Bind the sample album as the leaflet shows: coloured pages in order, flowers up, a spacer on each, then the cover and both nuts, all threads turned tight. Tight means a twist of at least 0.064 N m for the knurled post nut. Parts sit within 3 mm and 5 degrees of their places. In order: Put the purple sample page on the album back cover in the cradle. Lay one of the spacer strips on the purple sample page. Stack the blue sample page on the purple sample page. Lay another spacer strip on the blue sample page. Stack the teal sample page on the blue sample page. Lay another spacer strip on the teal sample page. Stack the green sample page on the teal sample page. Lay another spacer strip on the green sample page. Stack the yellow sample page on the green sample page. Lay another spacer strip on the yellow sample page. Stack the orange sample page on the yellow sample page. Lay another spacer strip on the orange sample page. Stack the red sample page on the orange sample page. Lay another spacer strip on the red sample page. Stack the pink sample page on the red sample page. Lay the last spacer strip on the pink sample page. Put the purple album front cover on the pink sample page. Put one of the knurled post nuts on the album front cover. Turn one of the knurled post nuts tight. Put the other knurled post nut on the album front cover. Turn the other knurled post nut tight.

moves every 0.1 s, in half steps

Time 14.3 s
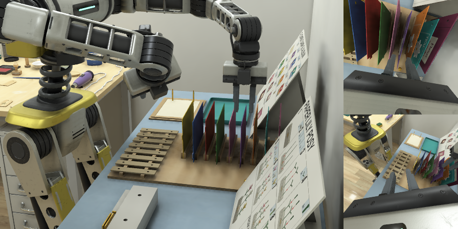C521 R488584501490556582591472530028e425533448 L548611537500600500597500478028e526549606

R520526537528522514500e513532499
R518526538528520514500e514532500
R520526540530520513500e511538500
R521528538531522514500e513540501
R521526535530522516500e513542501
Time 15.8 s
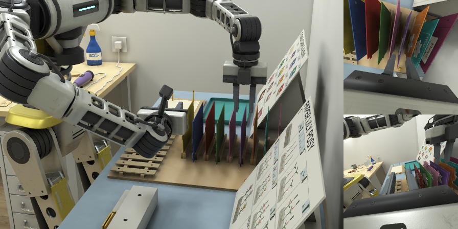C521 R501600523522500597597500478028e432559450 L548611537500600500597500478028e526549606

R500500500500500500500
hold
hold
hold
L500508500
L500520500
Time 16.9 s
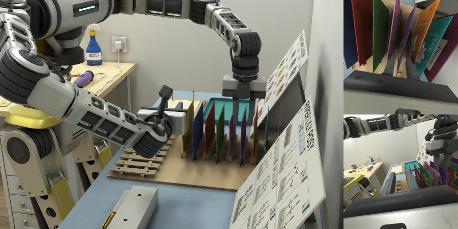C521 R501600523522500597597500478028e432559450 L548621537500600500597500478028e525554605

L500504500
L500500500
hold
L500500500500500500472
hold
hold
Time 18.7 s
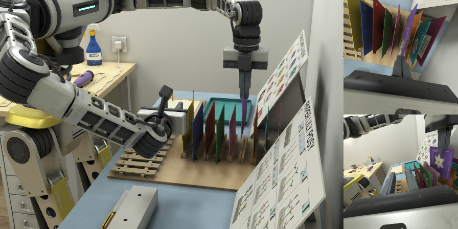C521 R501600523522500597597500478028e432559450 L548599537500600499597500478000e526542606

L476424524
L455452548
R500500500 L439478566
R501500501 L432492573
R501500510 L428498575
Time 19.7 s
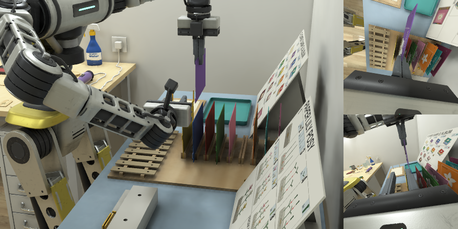C521 R504600537522500598598500478028e439561454 L518586569501600499597499478000e523535641

R524500606e549526536 L467502532
R524500603e552524541 L480500520
R521500592 L490500510
R518500575
R512500550
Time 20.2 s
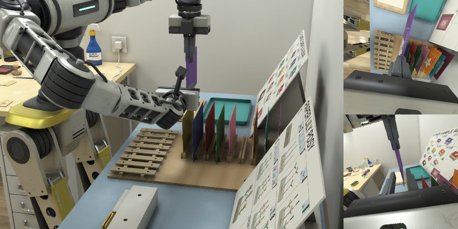C521 R510600562522500598598500478028e452568464 L513586574500600500597500478000e521535646

R507500530
R503502514
hold
hold
hold
R500500500500500500472
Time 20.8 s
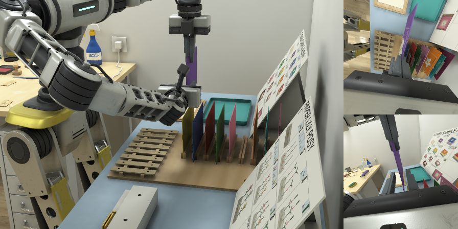C521 R511600567522500597597500478028e453569466 L513586574500600500597500478000e522535646

hold
hold
hold
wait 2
L500500500500500500540
L500500500500500500540
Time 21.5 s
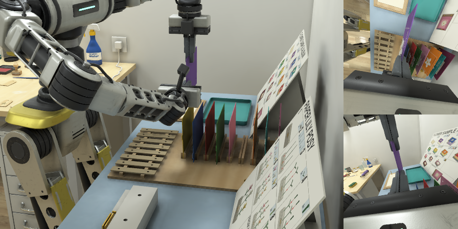C521 R511600567522500597597500478000e453569466 L513586574500600500597500477012e522535646

L500500500500500500540
L500500500500500500530
hold
hold
R499500501500500503500 L500496503
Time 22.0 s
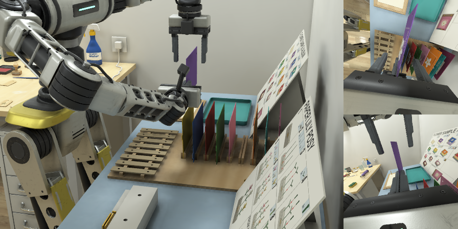C521 R511600567522500597597500478000e453569466 L513586574500600500597500477070e522535646

R496500507500500506500 L501486504
R487500518501502510500 L503474514500502500500
R480500531503502517500 L503464528500508500500
R473500541504502524500 L503472545500518500500
R466500554506502531500 L503494559500528500500
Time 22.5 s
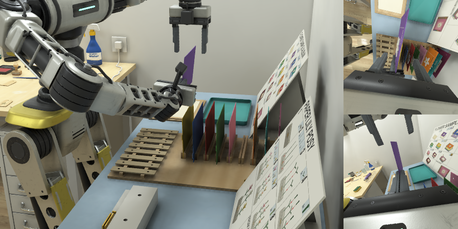C521 R507600573523501597596513477000e454571467 L513580580500600500596500471070e519534652

R460502559505502537500 L503512568500534500500
R460500562505502537500 L502516571500538500500
R462502561505504537500 L501518572501538501500
R463504559505504537500 L501518572503538500500
R467508552505504537500 L502518571501538499500
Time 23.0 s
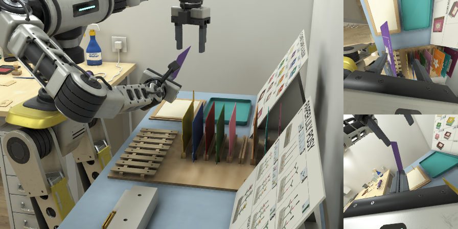C521 R497601589525504597586545475000e454579472 L514584598500600500581500441070e507539670

R474510545505502537500 L502518571500538500500
R481514541505502537500 L502518571501538501500
R487518538504502535500 L501518572501538501500
R490522532505504537500 L501518572500538500500
R496522527505504537500 L502518571500538500500
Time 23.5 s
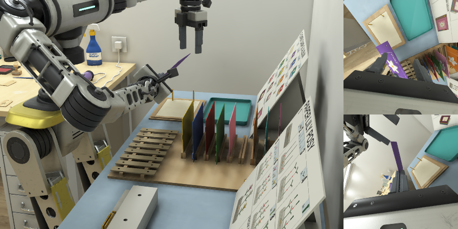C521 R492605600525508596564573477000e455586480 L515589618500600499555500417070e489544685

R500526525505504537500 L502522571501538499500
R503528523505502537500 L500526571501538499500
R504528521505502537500 L494530571501538501500e424512525
R506528520504504535500e515500521 L493536569501538501500e425514521
R504530518504504535500e514498523 L490544569500538500500
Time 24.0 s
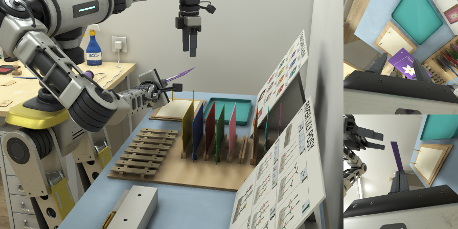C521 R493612606525512596535591479000e458589486 L514597636500600500524500403070e469547692

R506530517505504537500 L484552566500538500500
R507530518505502537500 L478558566501538499500
R507528518504502535500 L477562565501538499500e429500502
R506532517504502530500e511498514 L479560561500534500500e441500500
R503540514504502524500e513496527 L481550549500530500500e456498498
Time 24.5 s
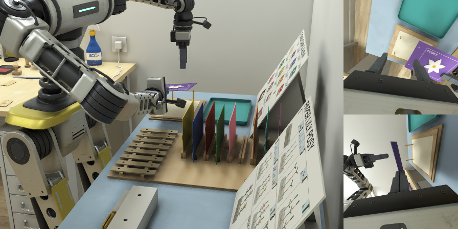C521 R494621611522516596504598483000e463587493 L509612654500600500490500401070e450547694

R503540508503502517500e513492527 L486536537500522500500e470496498
R501532504e506498517 L491524525500514500500
R500520500e501504507 L494514514500508500500
R499508499e500502503
hold
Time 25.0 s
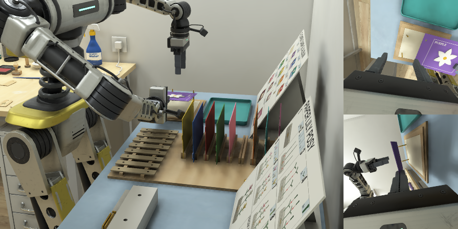C521 R495627612522516596496599485000e465586497 L507618660500600499477499403070e445547694

R500500500
hold
hold
L500500500
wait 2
R501500507
R504498516
R508496534
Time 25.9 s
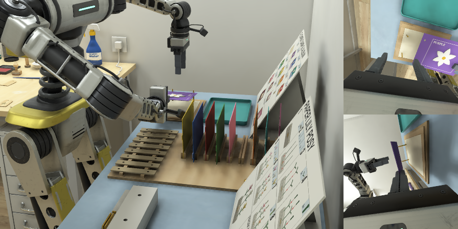C521 R495627613522516596496599484000e465586498 L507618660500600499478499403070e445547694

R511496545
R512494552
R512494550
R508500534
R506506517
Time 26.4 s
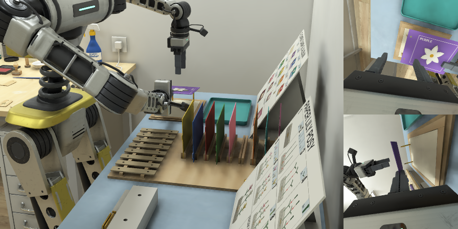C521 R498626625522516596496599484000e467587509 L507618660500600499478499403070e445547694

R503506506
hold
hold
hold
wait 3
R496506501
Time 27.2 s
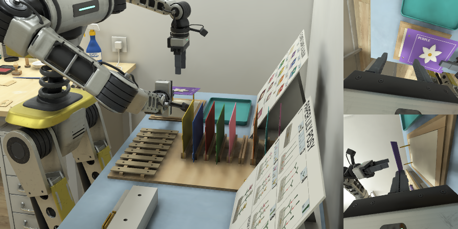C521 R498627626522516596496599484000e467588510 L507618660500600499478499403070e445547694

R493510504499500501500
R494512503
R499510501
R499514499
R499514499
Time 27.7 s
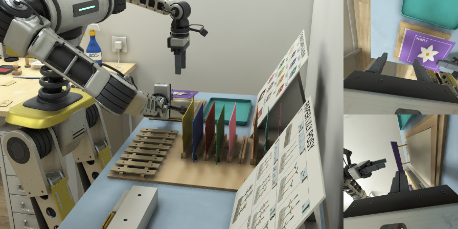C521 R497630626522517596496599484000e466589512 L507618660500600499478499403070e445547694

R501510499
R503506500
R500504503497500500500
R497504503
R499500501497500500500
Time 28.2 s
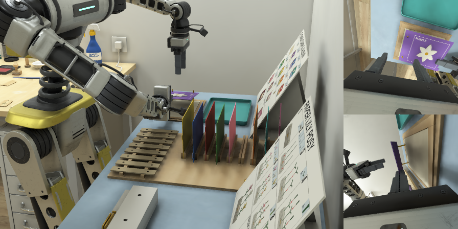C521 R497632627522517596496599483000e466589512 L507618660500600499478499403070e445547694

R503500500
R503502500497500500500
R500504500496500501500
hold
hold
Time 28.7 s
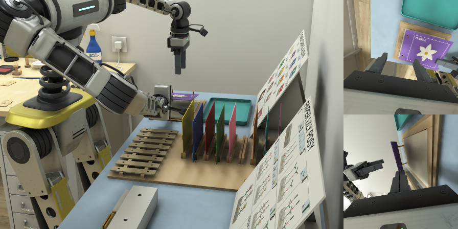C521 R497632627522520596496598481000e466589512 L507618660500600499478499403070e445547694

R500500500
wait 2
R499502501497500500500
R500506503493500501500
R501510504489500503500
R501512504486500503500
R500512503489500503500
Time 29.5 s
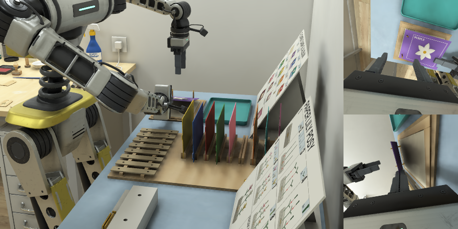C521 R497634627521527594494596473000e467588513 L507618660500600499478499403070e445547694

R500508503492500503500
hold
hold
hold
R501502499499500499540 L500500500500500500460
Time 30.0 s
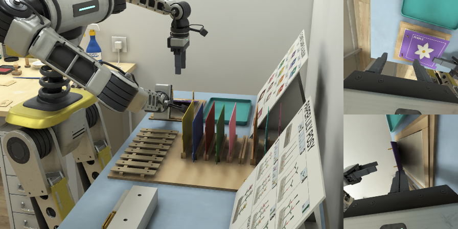C521 R497635628521531593493595470000e467588514 L507618660500600499478499403070e445547694

R501502499499500499540 L500500500500500500460
R500502500499500501540 L500500500500500500466
R500500500499500501514
R500498500500500500500
hold
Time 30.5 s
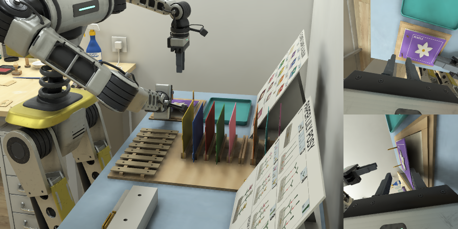C521 R497635628521531593493595469050e467588514 L507618660500600499478499403028e445547694

R497500497
R493500487
R486496469
R479492450
R473472450
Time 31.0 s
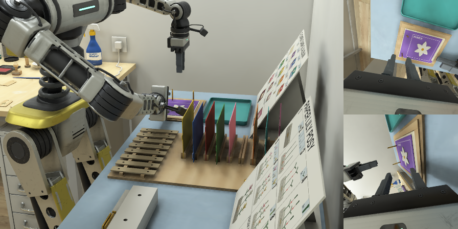C521 R494634620521532592493595469050e464591506 L507618660500600499478499403028e445547694

R472440463500500497500e456530439
R476420467500498489500e458526446 L501502496
R485422459499496476500e469508446 L501504487
R493436453499494465500e482490448 L502506470
R496448453499494462500e489482449 L502510453
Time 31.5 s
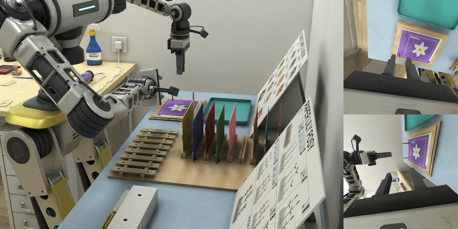C521 R489616609524528593513594468050e455594490 L507619656500600499478499402028e447547694

R497456455499492462500e492476452 L503514435
R499458453499492462500e492472452 L505520417
R500460452497494460500e492468452 L503522404
R499460450497494460500e492464452 L500522398
R500462449499494462500 L495522398501500499500
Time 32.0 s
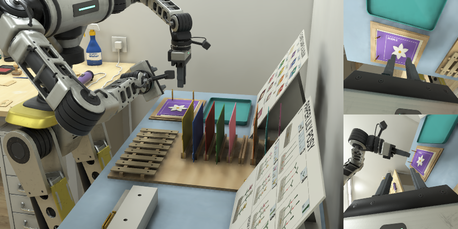C521 R489604596528521594547582467050e452587477 L507624632500600500478500403028e470548692

R502466445499494462500 L489522398
R505472436499492462500 L481520401
R507476428499492462500 L472518401
R510484417496494462500 L467520404
R515492407496494462500 L464520404
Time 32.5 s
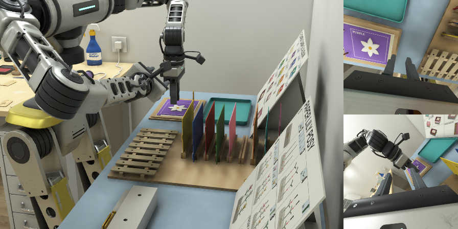C521 R491598576529513595575559469050e447572463 L500630606500600501478501403028e502549675

R519498397499494462500 L462520405e594522393
R522504391499492462500 L459522408e581526386
R523506390497492463500 L462522419e560528393
R522504391497494463500 L468520433
R522504391499494462500e468482481 L473516450
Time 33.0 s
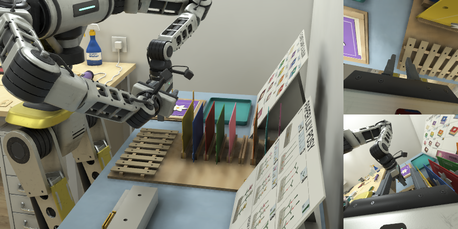C521 R496599547526505596592529473050e437560452 L491636585500600501478501403028e521557647

R522506391497494463500e476488487 L482512467
R522506400497494466500 L492506483
R517504415499496470500
R513502436499496476500
R510502459499498484500
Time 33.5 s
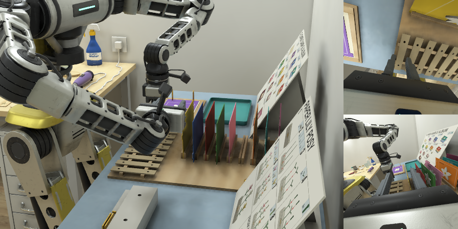C521 R500600524523501597597502477050e432559450 L489637581500600501478501402028e523559641

R506502477500498492500
hold
R501500499
hold
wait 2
L500506500
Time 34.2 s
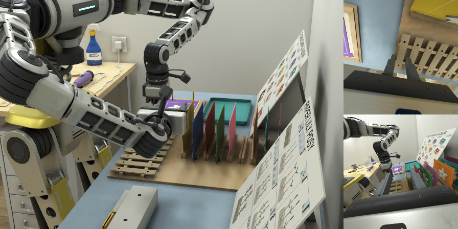C521 R501600523522500598598500478050e432560450 L489637581500600500478500403028e522559641

L500516500
L500528500
L501534499
L501530499
L501520499
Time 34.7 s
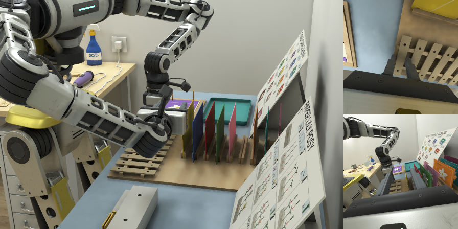C521 R501600523522500598598500478050e432560450 L489644581500600501478501403028e522563640

L500510500
hold
hold
hold
L500500500499500501472
hold
